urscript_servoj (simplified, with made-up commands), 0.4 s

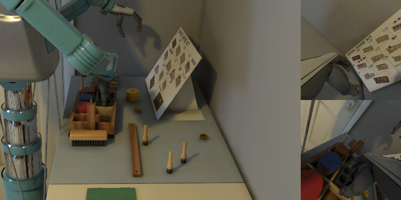R joints 50 8 -98 78 55 -34 -9, 309 101 65, 1 0 -100, 6 100 0, 59, tips 14 7 124, 24 81 125, 7 80 125. L joints -7 14 15 131 6 -72 14, 415 369 264, 28 8 -96, -91 -28 -30, 55, tips 16 -11 124, 24 -82 125, 6 -81 125. Torso joints 456. Base. Camera 325 -1510 800, 9 91 -41, 100 -8 5
right: servoj([0.8669, 0.1383, -1.7135, 1.3698, 0.9574, -0.5977, -0.1652])
right: rq_move(99)
right: set_thumb([0.014, 0.007, 0.124])
right: set_index([0.024, 0.081, 0.125])
right: set_middle([0.007, 0.080, 0.125])
left: servoj([-0.1202, 0.2480, 0.2554, 2.2940, 0.1077, -1.2511, 0.2399])
left: rq_move(108)
left: set_thumb([0.016, -0.011, 0.124])
left: set_index([0.024, -0.082, 0.125])
left: set_middle([0.006, -0.081, 0.125])
set_torso([0.456])
set_base([0.000, 0.000, 0.0000])

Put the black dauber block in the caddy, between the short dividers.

right: servoj([0.8873, 0.2390, -1.6580, 1.5355, 0.8706, -0.6794, -0.0319])
right: rq_move(92)
right: set_thumb([0.015, 0.008, 0.124])
right: set_index([0.024, 0.083, 0.125])
right: set_middle([0.007, 0.084, 0.125])
left: servoj([-0.1293, 0.2695, 0.1758, 2.1871, 0.1490, -1.1967, 0.1778])
left: rq_move(86)
left: set_thumb([0.015, -0.007, 0.124])
left: set_index([0.024, -0.086, 0.125])
left: set_middle([0.006, -0.086, 0.125])
